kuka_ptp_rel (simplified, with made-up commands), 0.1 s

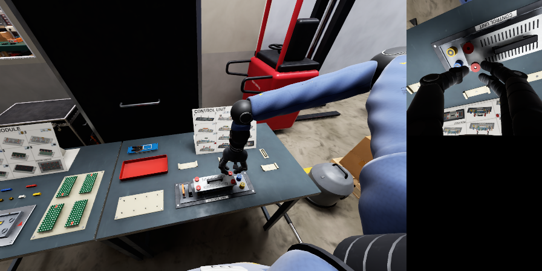R joints 101 49 -119 133 -71 -9 103, 542 -253 118, 2 -1 -100, 39 92 0, 22, tips 0 -23 176, 15 22 178, -15 21 178. Torso joints 811. Base. Head -12 43. Camera 137 -23 782, 71 -14 -68, -20 -98 0

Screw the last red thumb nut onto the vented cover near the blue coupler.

PTP_REL {A1 0.01, A2 0.11, A3 0.10, A4 0.04, A5 0.18, A6 0.06, A7 -9.37}
GRIP(15.4)
SET_thumb({thumb_x 0.0, thumb_y 4.7, thumb_z -1.2})
SET_index({index_x 0.0, index_y -3.4, index_z -1.1})
SET_middle({middle_x 0.0, middle_y -4.0, middle_z -1.2})
